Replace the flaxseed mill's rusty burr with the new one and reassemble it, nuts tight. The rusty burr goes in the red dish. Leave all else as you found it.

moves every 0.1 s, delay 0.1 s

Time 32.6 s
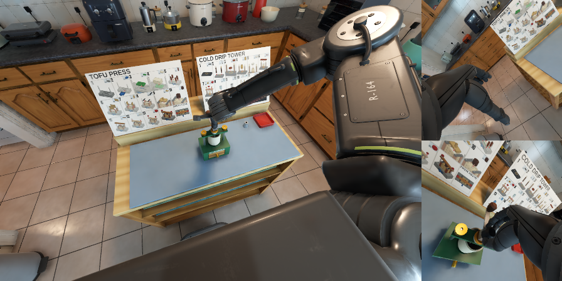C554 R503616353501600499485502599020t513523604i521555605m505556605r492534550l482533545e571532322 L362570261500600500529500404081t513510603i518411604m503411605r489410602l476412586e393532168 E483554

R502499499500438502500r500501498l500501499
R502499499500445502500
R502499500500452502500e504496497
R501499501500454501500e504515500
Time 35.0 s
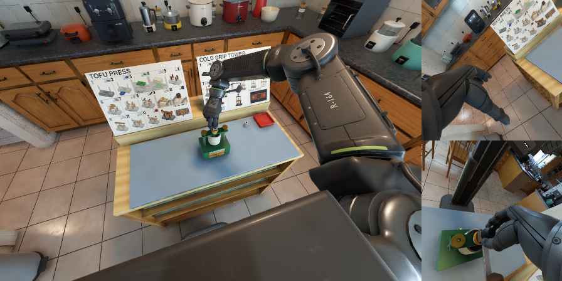C554 R504616354500600500462500407022t514521605i521555606m505556605r491536547l482535543e554541327 L363570261500600500529500404081t513510603i518411604m503411605r489410602l476412586e394532168 E483554

R502500499500552500500t500498500i500502500m500502500e558516490
R502500499501564500500t500495500i499508500m500506500r500500501l500500501e567516484
R502498500501568501500r500498503l500499503
R502497500501570501500t500497500i499505500r500498505l501497504
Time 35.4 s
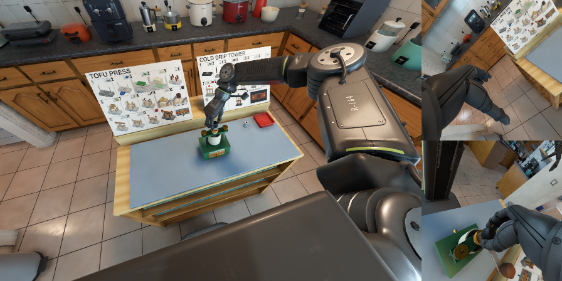C554 R504616354502600500422501437028t513518605i521558606m505559605r491536547l482535543e570545324 L363570261500600500529500404081t513510603i518411604m503411605r489410602l476412586e394532168 E483554

R501497499501568501500r500499503l500499503e532477483
R500498498501557502500r500500502
R498498498501543503500t499500500m501501500r500500502l500500501
R499498498501533502500l500500501
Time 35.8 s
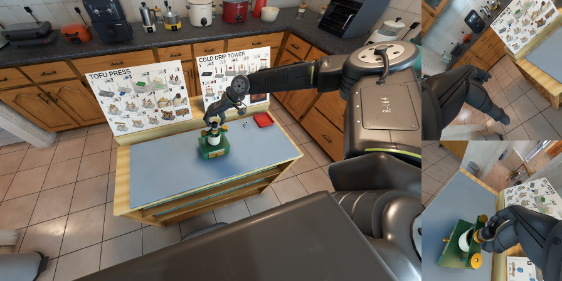C554 R504616354503600500401503510035t513515605i520563606m505562605r492534551l482534547e583539319 L362570261500600500529500404081t513510603i518411604m503411605r489410602l476412586e393532169 E483554

R501499498500529501500l500500501e479461499
R502500497499530500500r500500502l500500501e490480499
R501500496499537500500l500500501e513518499
R500499499500546500500r500500502l501500501e522543501
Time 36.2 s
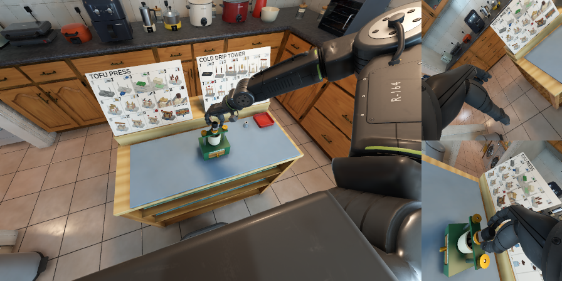C554 R504616354501600500411501545036t512515605i520563606m506563605r492534553l481533548e579527318 L363570261500600500529500404081t513510603i518411604m503411605r489410602l476412586e394532169 E483554

R501498503502556501500l501500501
R502497505503564501500
R501498503503568501500l500500501e469514516
R500498500502570500500e453501519
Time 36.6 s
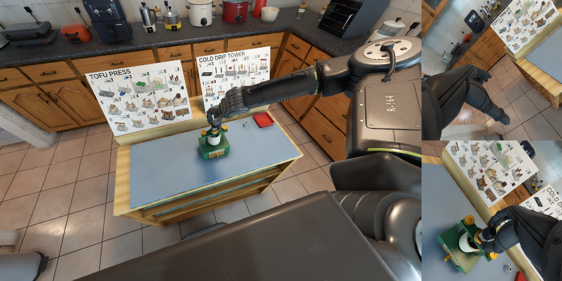C554 R504616353501600498450502587036t512515605i520563606m506563605r492534555l482533549e582540319 L362570261500600500529500404081t513510603i518411604m503411605r489410602l476412586e393532169 E483554

R499499499501569499500e437484518
R500499498501570499500l500499501e426471513
R501499499501570498500e418463506
R502498499501570498500e418463498
